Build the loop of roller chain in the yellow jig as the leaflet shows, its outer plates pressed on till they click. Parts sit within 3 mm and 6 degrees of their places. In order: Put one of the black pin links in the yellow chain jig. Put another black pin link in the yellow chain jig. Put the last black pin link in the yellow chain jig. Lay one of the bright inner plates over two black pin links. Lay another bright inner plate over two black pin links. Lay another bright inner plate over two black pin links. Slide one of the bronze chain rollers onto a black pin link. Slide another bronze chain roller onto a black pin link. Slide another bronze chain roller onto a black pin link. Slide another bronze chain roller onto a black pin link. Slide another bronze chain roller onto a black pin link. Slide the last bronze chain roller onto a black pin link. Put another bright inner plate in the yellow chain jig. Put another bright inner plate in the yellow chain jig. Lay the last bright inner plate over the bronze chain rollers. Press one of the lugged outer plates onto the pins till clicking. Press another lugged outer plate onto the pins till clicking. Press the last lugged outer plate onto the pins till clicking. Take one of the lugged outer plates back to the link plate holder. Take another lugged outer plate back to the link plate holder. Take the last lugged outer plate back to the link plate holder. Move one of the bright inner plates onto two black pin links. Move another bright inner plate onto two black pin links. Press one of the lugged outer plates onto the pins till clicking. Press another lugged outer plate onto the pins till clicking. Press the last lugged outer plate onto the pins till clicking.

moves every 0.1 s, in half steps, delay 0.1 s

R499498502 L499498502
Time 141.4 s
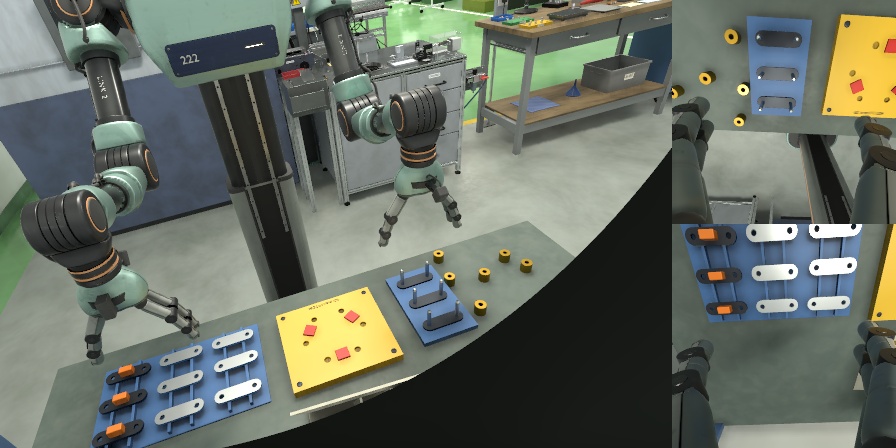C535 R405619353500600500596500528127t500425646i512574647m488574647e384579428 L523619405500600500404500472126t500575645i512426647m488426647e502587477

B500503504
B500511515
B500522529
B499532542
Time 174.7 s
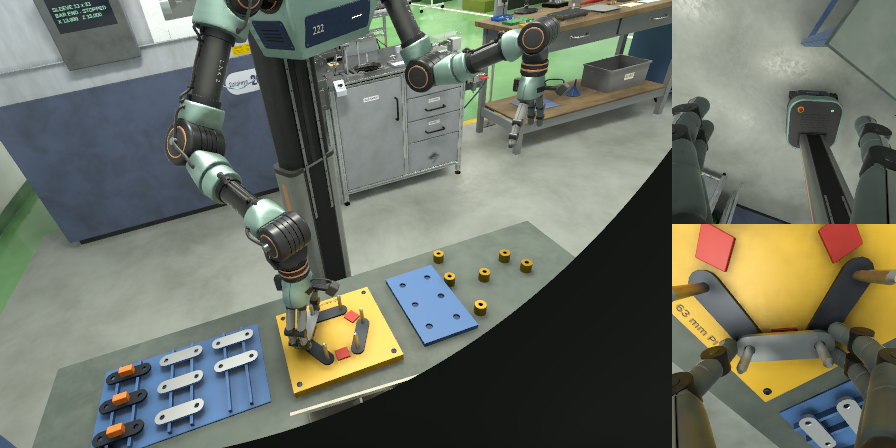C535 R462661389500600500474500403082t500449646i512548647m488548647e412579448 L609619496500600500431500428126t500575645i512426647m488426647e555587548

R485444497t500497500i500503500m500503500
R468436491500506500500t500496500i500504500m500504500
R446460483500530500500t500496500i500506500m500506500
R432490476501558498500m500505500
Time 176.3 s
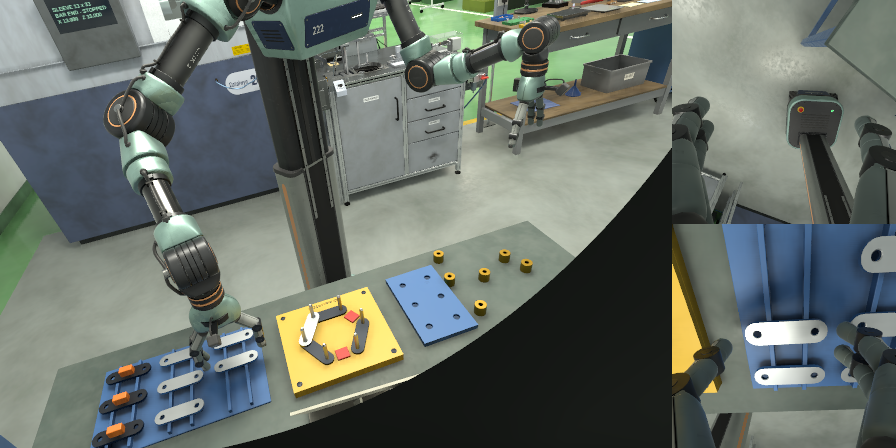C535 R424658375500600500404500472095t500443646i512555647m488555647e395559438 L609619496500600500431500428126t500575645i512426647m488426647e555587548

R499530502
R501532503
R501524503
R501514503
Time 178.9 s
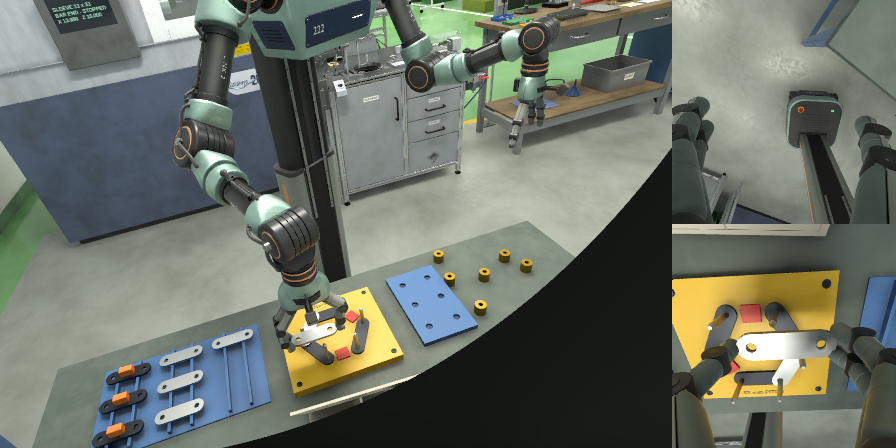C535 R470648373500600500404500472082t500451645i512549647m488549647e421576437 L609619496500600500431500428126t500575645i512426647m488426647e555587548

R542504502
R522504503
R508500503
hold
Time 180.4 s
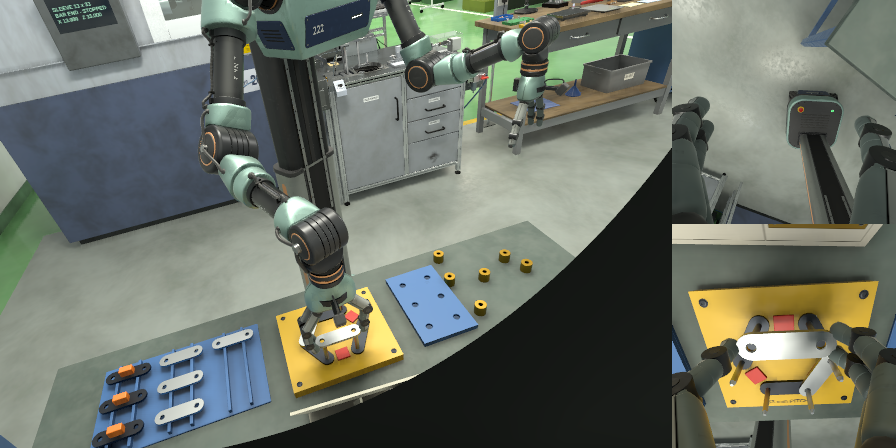C535 R478651373500600500404500472082t500451645i512549647m488549647e433580437 L609619496500600500431500428126t500575645i512426647m488426647e555587548

R499516504
R501518503
R499526502
R499530502
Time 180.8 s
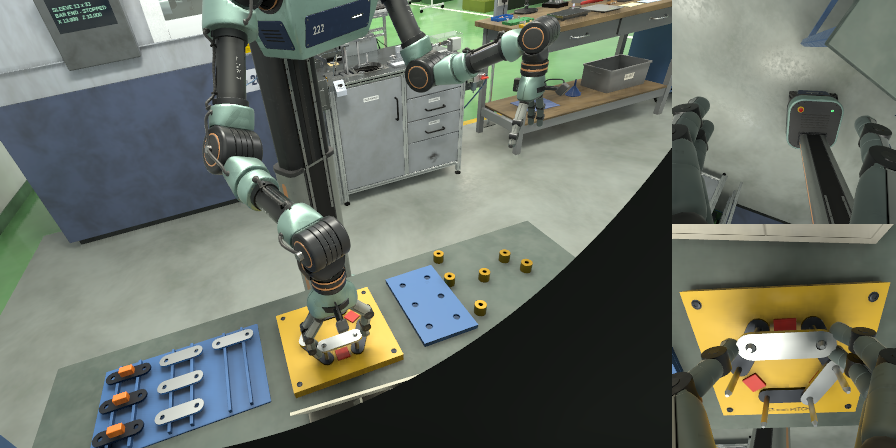C535 R479656373500600500404500472082t500450645i512549647m488549647e435581438 L609619496500600500431500428126t500575645i512426647m488426647e555587548

R498524503
R499514502
R499506502
hold
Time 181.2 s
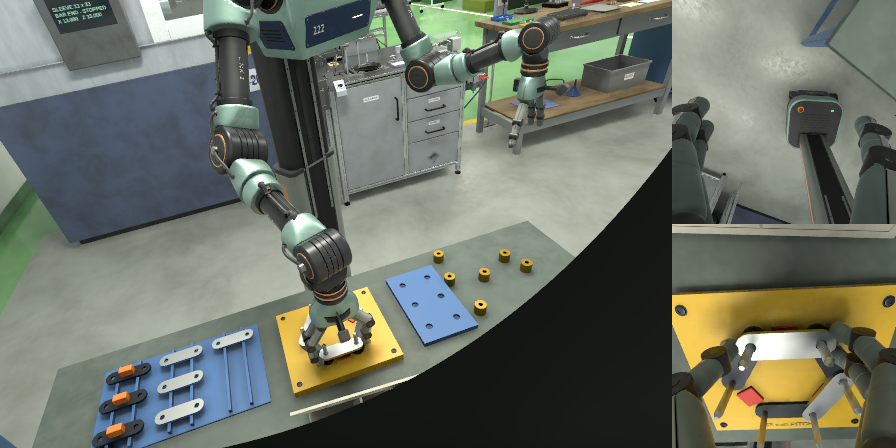C535 R479661373500600500404500472082t500450645i512549647m488548647e437581438 L609619496500600500431500428126t500575645i512426647m488426647e555587548

hold
Rt500506500i500496500m500496500
R499494502t500501500i500500501m500500501
R501478503t500499500i500502500m500502500
R498460503t500497500i500503500m500503500
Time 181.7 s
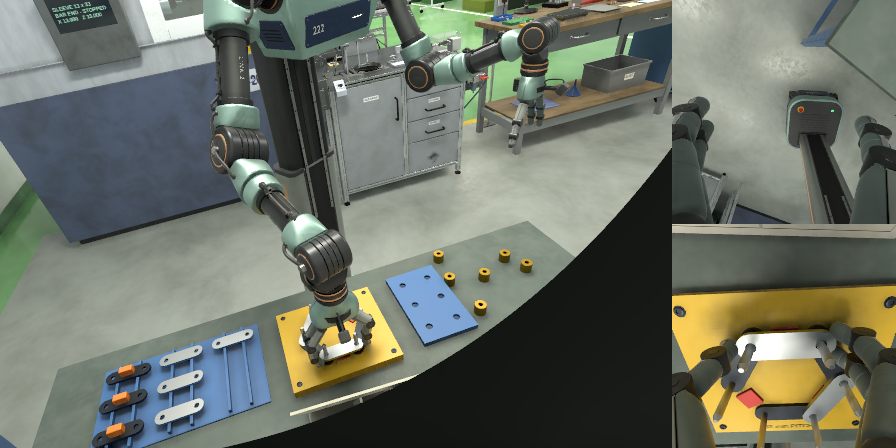C535 R479661373500600500404500472083t500450645i512549647m488549647e437581438 L609619496500600500431500428126t500575645i512426647m488426647e555587548

R483440508t500496500i500503500m500503500
R462432513t500494500i500505500m500505500
R431454521t500496500i500504500
R400484527
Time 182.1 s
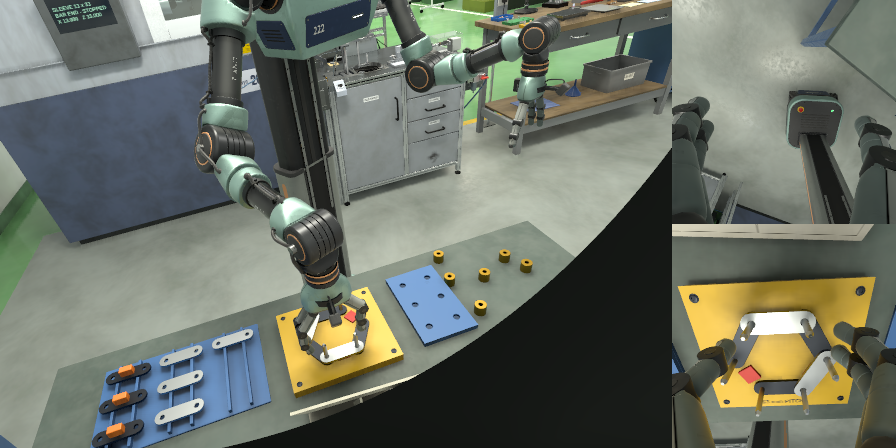C535 R475650374500600500404500472091t500446645i512553647m488553647e428579438 L609619496500600500431500428126t500575645i512426647m488426647e555587548

R387502533
R387508533
R385512532
R390510532
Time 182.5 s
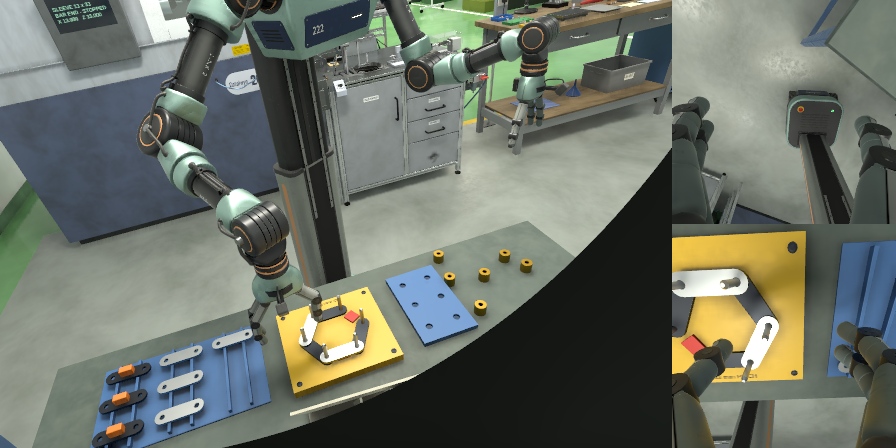C535 R451649381500600500404500471095t500444645i512555647m488555647e403568439 L609619496500600500431500428126t500575645i512426647m488426647e555587548

R394510533
R404512530
R420516524500502500500
R440520518
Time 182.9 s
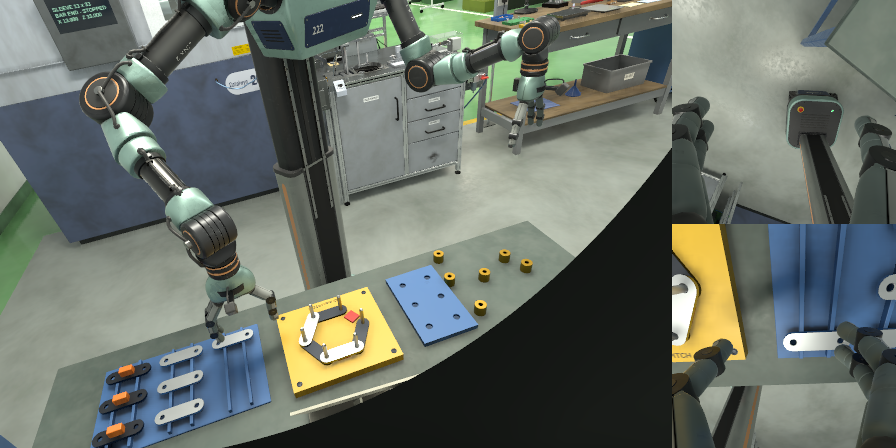C535 R428652387500600500404500472095t500444645i512555647m488555647e387548437 L609619496500600500431500428126t500575645i512426647m488426647e555587548

R463522512
R483522508
R494512506
hold
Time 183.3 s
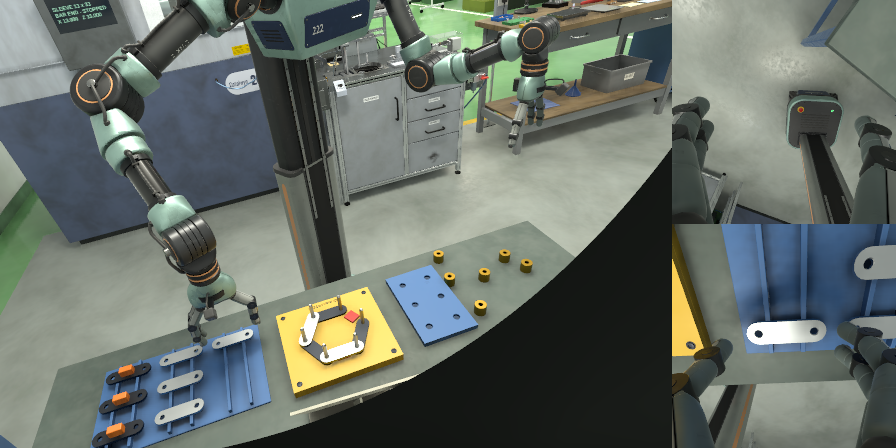C535 R420657389500600500404500472095t500444645i512555647m488555647e385547439 L609619496500600500431500428126t500575645i512426647m488426647e555587548

hold
R501498503
R501502503
R501514503
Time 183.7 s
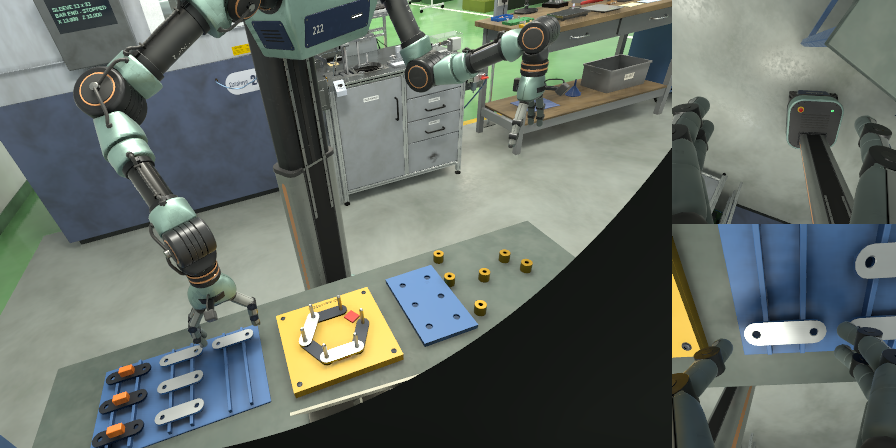C535 R419658390500600500404500472095t500444645i512555647m488555647e385548440 L609619496500600500431500428126t500575645i512426647m488426647e555587548

R499528504
R501532503
R501526503
R501514503
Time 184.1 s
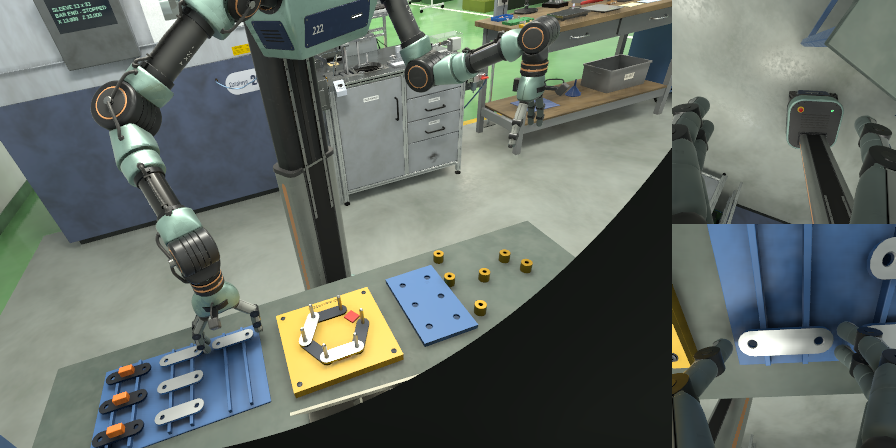C535 R419665390500600500404500472095t500444645i512555647m488555647e388555443 L609619496500600500431500428126t500575645i512426647m488426647e555587548

hold
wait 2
Rt500511500i500493500m500493500
Rt500513500i500490500m500489500
Ri500490500m500489500
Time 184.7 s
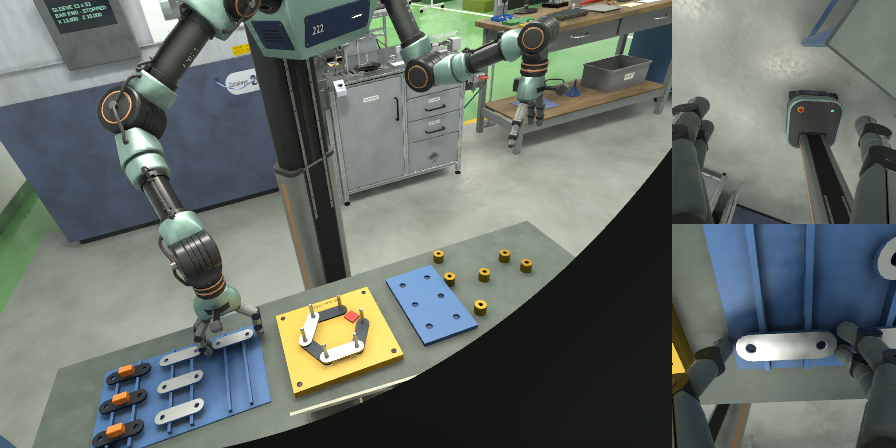C535 R419666390500600500404500472093t500445645i512555647m488554647e389558445 L609619496500600500431500428126t500575645i512426647m488426647e555587548

Rt500497500i500501500m500501500
Rt500502500i500498500m500498500
Rt500507500i500495500m500495500
R501490503t500510500i500493500m500493500
R501476503t500511500i500491500m500491500
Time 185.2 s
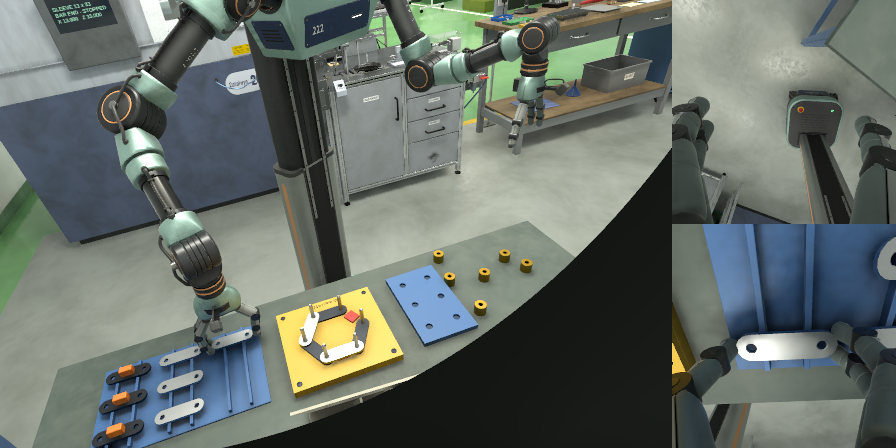C535 R419666390500600500404500472083t500450645i512550647m488550647e389558444 L609619496500600500431500428126t500575645i512426647m488426647e555587548

R503460502t500511500i500491500m500490500
R512444503
R532446507500486500500t500511500m500491500
R554462509500460500500
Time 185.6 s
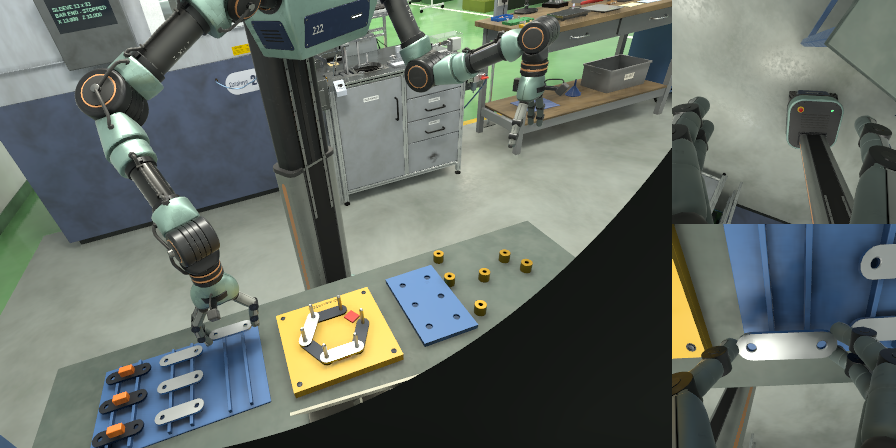C535 R421657390500600500404500471082t500451646i512549647m488549647e385549440 L609619496500600500431500428126t500575645i512426647m488426647e555587548

R565476510500442500500
R571482509501432498500
R571486509501426498500
R568486509500426500500
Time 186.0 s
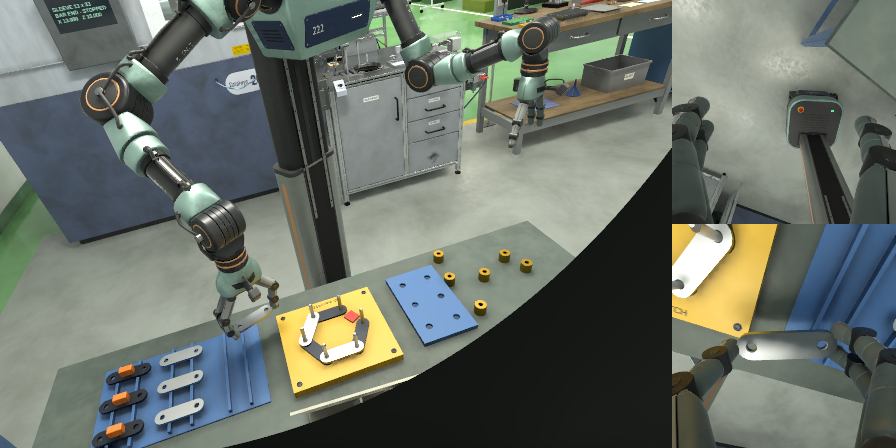C535 R434652391500600500422500437082t500451646i512549647m488549647e387551439 L609619496500600500431500428126t500575645i512426647m488426647e555587548

R570486510500428500500
R570486510500428500500
R568486509498428499500
R571488509498426499500
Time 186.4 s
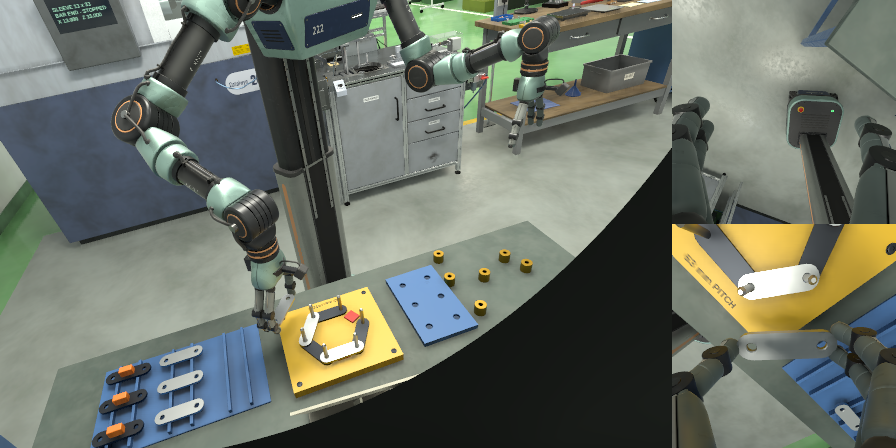C535 R449650393500600500467500406082t500451646i512549647m488549647e394563443 L609619496500600500431500428126t500575645i512426647m488426647e555587548

R570488510500426500500
R568486509500426500500
R568486509500428500500
R570488510500426500500
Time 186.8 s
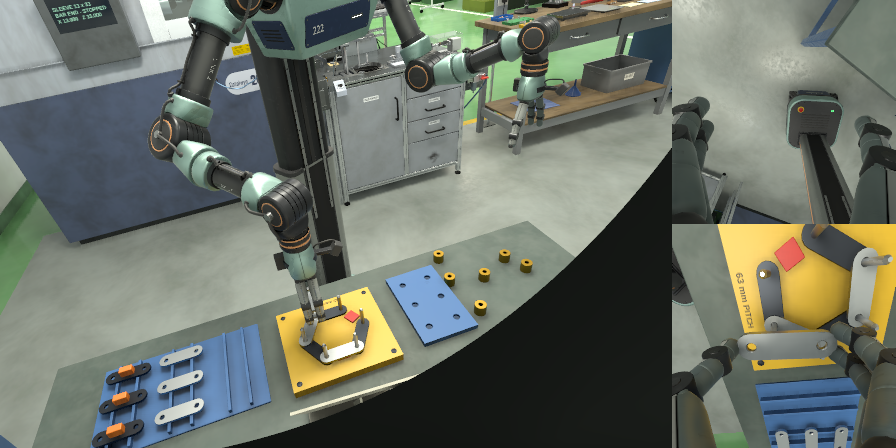C535 R466647394501600500529500404082t500451646i512549647m488549647e406575446 L609619496500600500431500428126t500575645i512426647m488426647e555587548

R568494509500432500500
R564502509500444500500
R550508507498462499500
R527514506498484499500
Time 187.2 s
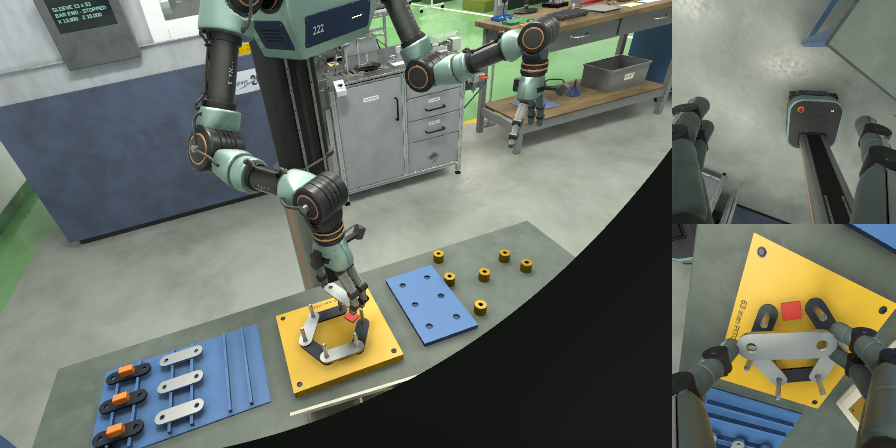C535 R481647396500600501569500428082t500451646i512549647m488549647e422584450 L609619496500600500431500428126t500575645i512426647m488426647e555587548

R514514504
hold
hold
hold
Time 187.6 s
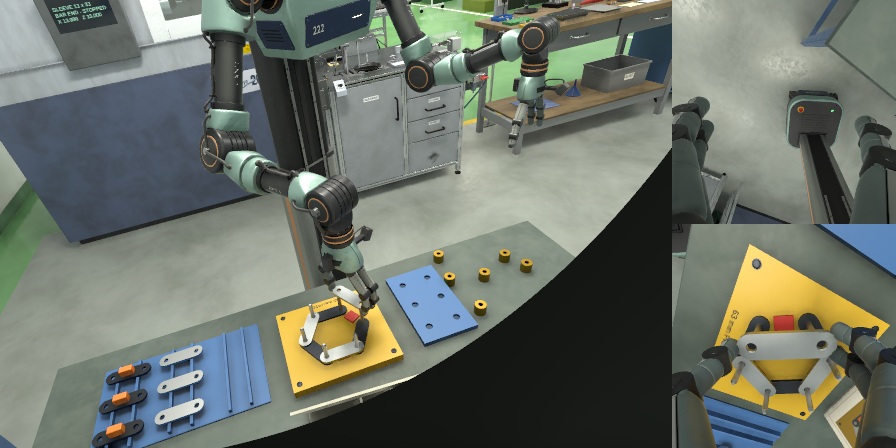C535 R484650396501600500572500431082t500451646i512549647m488549647e427586452 L609619496500600500431500428126t500575645i512426647m488426647e555587548

hold
R496504502499498502500
R495512504
R496516502
R499514502
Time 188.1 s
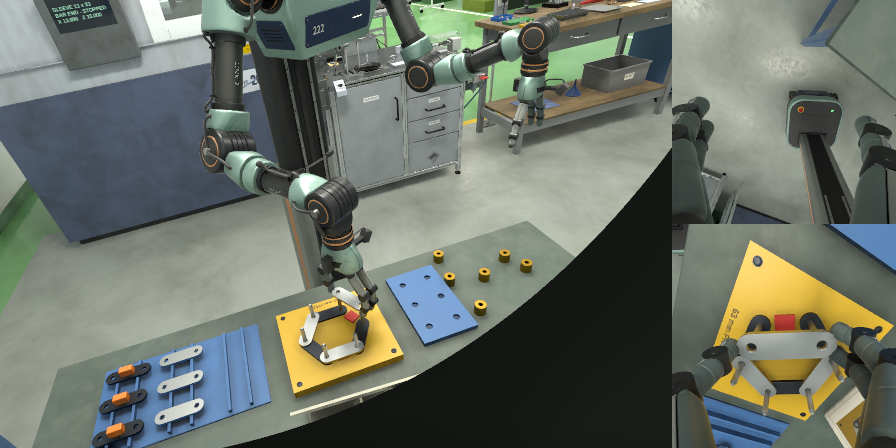C535 R484651396500600500573500431082t500451646i512549647m488549647e427586452 L609619496500600500431500428126t500575645i512426647m488426647e555587548

R499516502
R498520503
R499524502
R499528502
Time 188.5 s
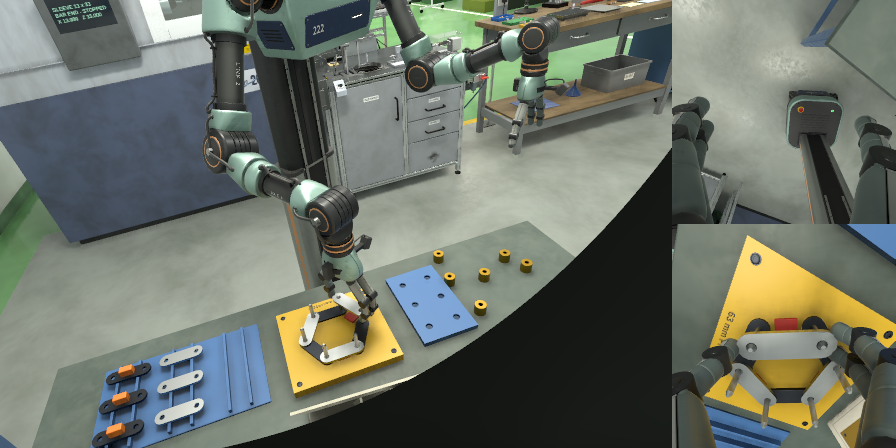C535 R483656396500600500573500431082t500451646i512549647m488549647e429587453 L609619496500600500431500428126t500575645i512426647m488426647e555587548

R499524502
R501516503
R501506503
R499500502
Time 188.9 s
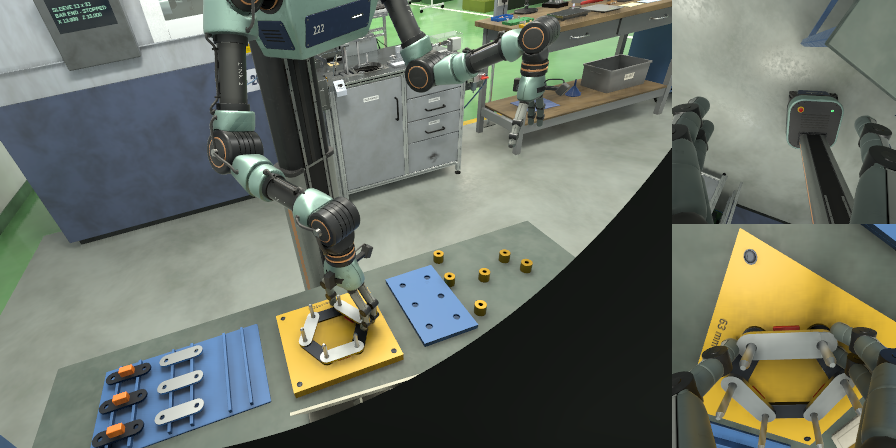C535 R483661396500600500573500431082t500451646i512549647m488549647e431588454 L609619496500600500431500428126t500575645i512426647m488426647e555587548

hold
hold
R499498502t500506500i500496500m500496500
R499494502t500499500i500499500m500499500
R499484502t500498500i500502500m500501500
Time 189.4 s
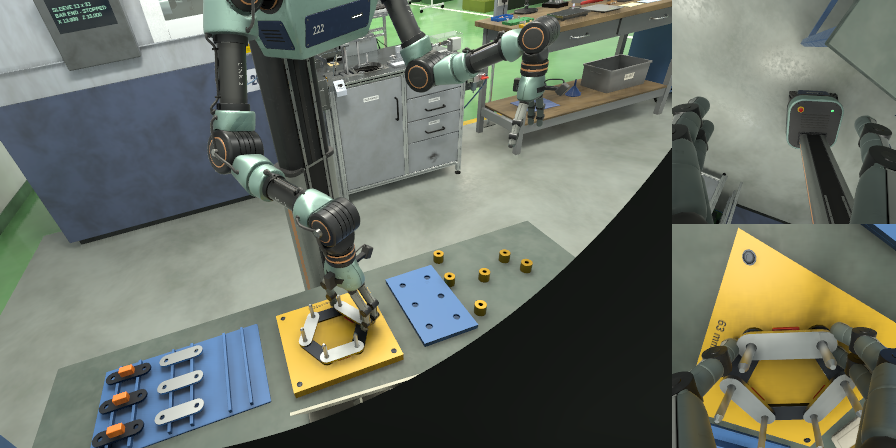C535 R483662396500600500573500431082t500450646i512550647m488549647e431588454 L609619496500600500431500428126t500575645i512426647m488426647e555587548

R499472502t500497500i500503500m500503500
R505454503t500497500i500504500m500504500
R518444505500498500500t500495500i500505500m500505500
R552452508500490500500i500503500
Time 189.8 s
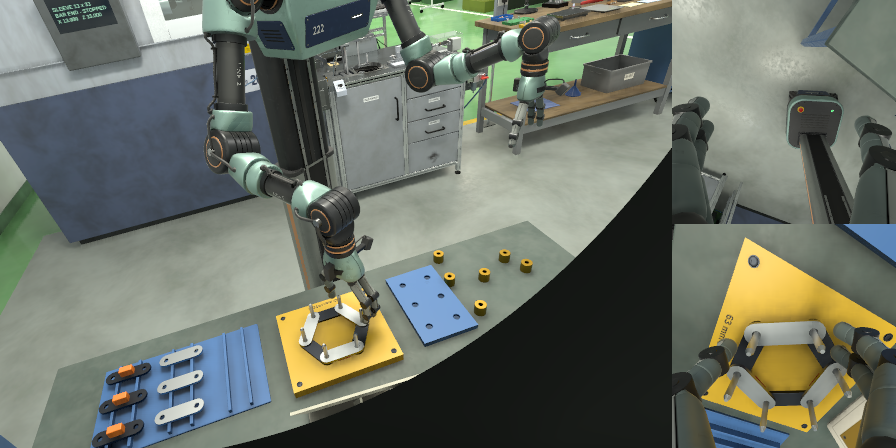C535 R484654396500600500573500431089t500447646i512553647m488552647e429587454 L609619496500600500431500428126t500575645i512426647m488426647e555587548

R590468512502482501500i500502500
R610480515502476501500
R614484516500472500500
R612486516500472500500
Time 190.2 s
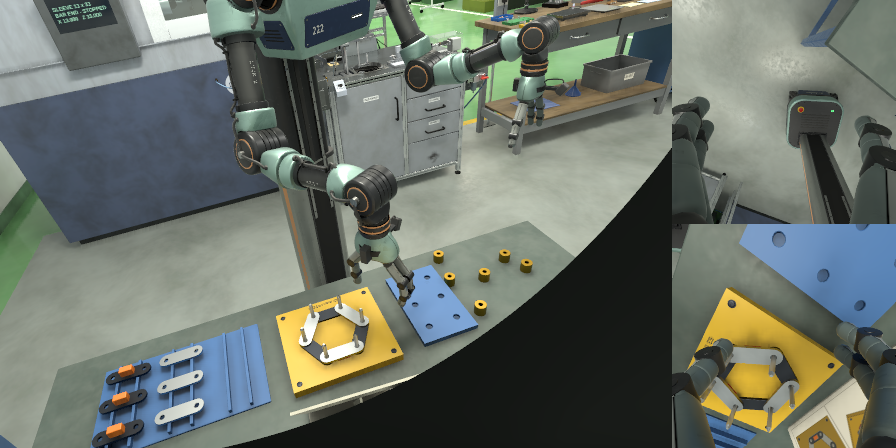C535 R504648399500600501582500443095t500444646i512555647m488555647e445589455 L609619496500600500431500428126t500575645i512426647m488426647e555587548

R609486517500472500500
R600486516498472499500
R592486513498474499500
R577488510498480499500
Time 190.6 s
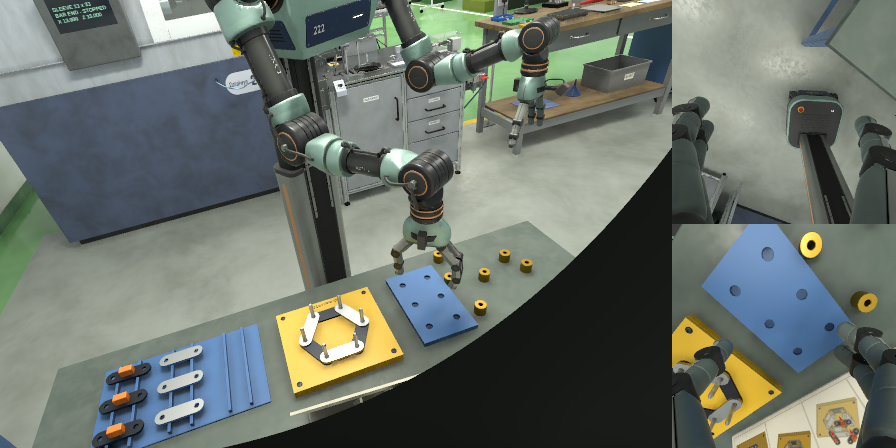C535 R528646402500600500592500462095t500444646i512555647m488555647e468587456 L609619496500600500431500428126t500575645i512426647m488426647e554587548

R563492510500484500500
R543496507500488500500
R526496505
R509498504499498497500
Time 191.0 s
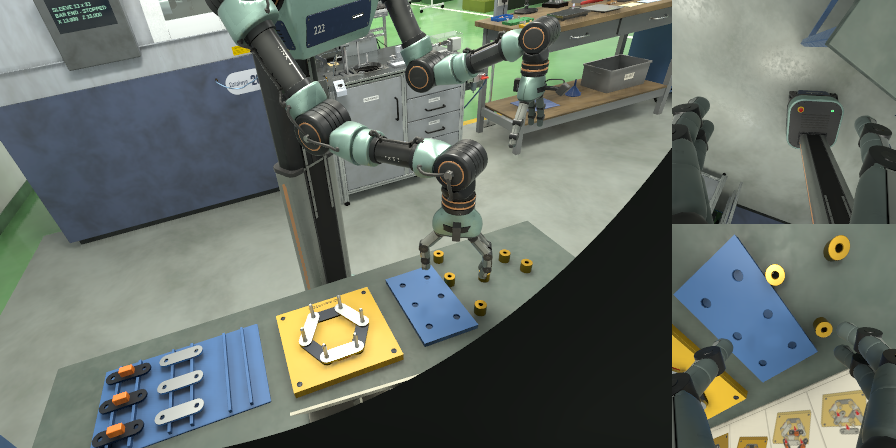C535 R541644403499600500596501472095t500444646i512555647m488555647e480581456 L609619496500600500431500428126t500575645i512426647m488426647e554587548

hold
R497498501
R497498501500500500500
B500501500
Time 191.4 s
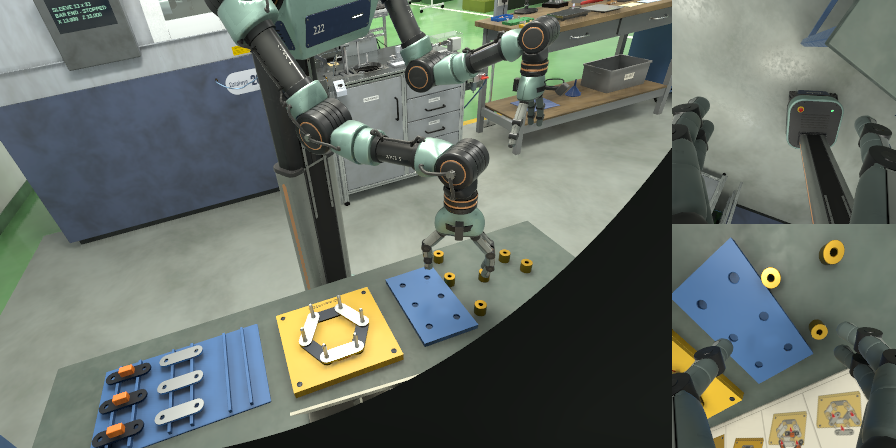C535 R541644403500600500596500473095t500444646i512555647m488555647e481581456 L609619497500600500431500428126t500575645i512426647m488426647e554587548

B504507501
B510519502
B516533504
R513498506 B521543505
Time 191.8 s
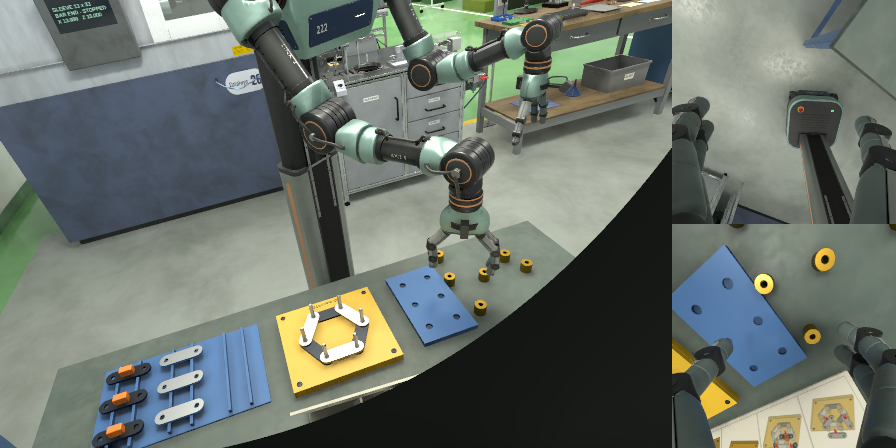C535 R546644405501600501596500473095t500444646i512555647m488555647e485581457 L613618498501600501431501427126t500575645i512426647m488426647e558587550

B525550506
B526551506
B524549506
B521542505
